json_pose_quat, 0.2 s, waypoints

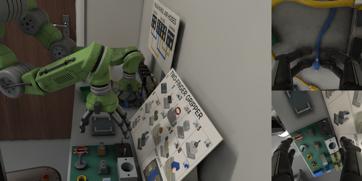R 357 -380 137, 15 4 -99, 85 -52 10, 126, tips 18 -74 147, 18 74 147, -18 74 147, -18 -74 147. L 542 -59 -3, 0 0 -100, 96 -26 0, 22, tips 19 19 130, 18 -19 130, -18 -19 130, -18 19 130. Base. Camera 185 -992 642, 34 80 -49, 94 -34 10
{"right": {"position": [0.357, -0.380, 0.137], "rotation": [0.019, 0.868, 0.490, 0.074], "gripper": 0.126, "thumb": [0.018, -0.074, 0.147], "index": [0.018, 0.074, 0.147], "middle": [-0.018, 0.074, 0.147], "ring": [-0.018, -0.074, 0.147]}, "left": {"position": [0.542, -0.059, -0.003], "rotation": [0.000, -0.795, -0.607, 0.001], "gripper": 0.022, "thumb": [0.019, 0.019, 0.130], "index": [0.018, -0.019, 0.130], "middle": [-0.018, -0.019, 0.130], "ring": [-0.018, 0.019, 0.130]}, "base": [0.000, 0.000, 0.000]}

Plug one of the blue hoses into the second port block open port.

{"right": {"position": [0.357, -0.380, 0.136], "rotation": [0.019, 0.868, 0.490, 0.073]}, "left": {"position": [0.542, -0.058, -0.005], "rotation": [0.001, -0.795, -0.607, 0.002], "gripper": 0.016, "thumb": [0.019, 0.015, 0.130], "index": [0.018, -0.014, 0.130], "middle": [-0.018, -0.014, 0.130], "ring": [-0.018, 0.014, 0.130]}}
